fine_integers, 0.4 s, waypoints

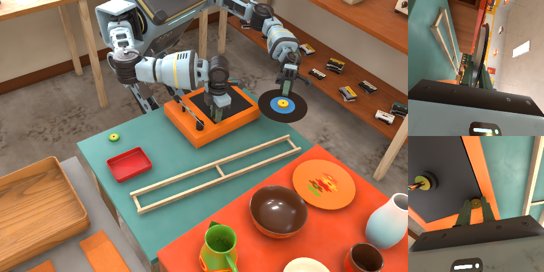R 612 -281 76, 0 0 -100, 93 -37 0, 23. L 765 -73 133, 43 -90 -1, 1 0 100, 13. Camera 1231 -1097 1030, -44 54 -72, 75 66 3
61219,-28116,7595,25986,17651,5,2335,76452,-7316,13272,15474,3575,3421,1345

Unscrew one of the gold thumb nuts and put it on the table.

61185,-28120,7589,15678,27212,8,0,76416,-7327,13407,15363,3543,3433,0
